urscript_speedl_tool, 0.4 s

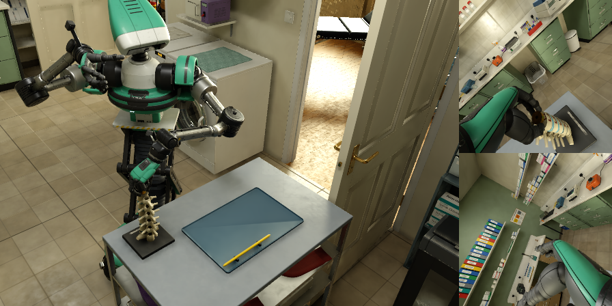R -336 489 1160, 94 -10 -32, -29 24 -92, 96, tips 15 -12 123, 21 106 124, 4 106 125, -13 107 122, -28 104 102. L -274 945 1134, 1 100 1, 81 -1 59, 20, tips 15 -28 124, 24 -63 125, 6 -62 125, -10 -42 56, -22 -42 51. Base. Camera 1190, 3 56 83, 100 -5 0

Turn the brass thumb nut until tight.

speedl(in_tool([0.000, 0.000, 0.000, 0.00, 0.00, 0.00]), a=5) # right
rq_move(0) # right
set_thumb([0.000, 0.000, 0.000]) # right
set_index([0.000, 0.000, 0.000]) # right
set_middle([0.000, 0.000, 0.000]) # right
set_ring([0.000, 0.000, 0.000]) # right
set_little([0.000, 0.000, 0.000]) # right
speedl(in_tool([0.005, 0.001, 0.001, 0.01, -0.01, 1.97]), a=5) # left
rq_move(242) # left
set_thumb([0.000, 0.000, 0.000]) # left
set_index([0.000, 0.000, 0.000]) # left
set_middle([0.000, 0.000, 0.000]) # left
set_ring([0.000, 0.000, 0.000]) # left
set_little([0.000, 0.000, 0.000]) # left
set_base([0.000, 0.000, 0.000])
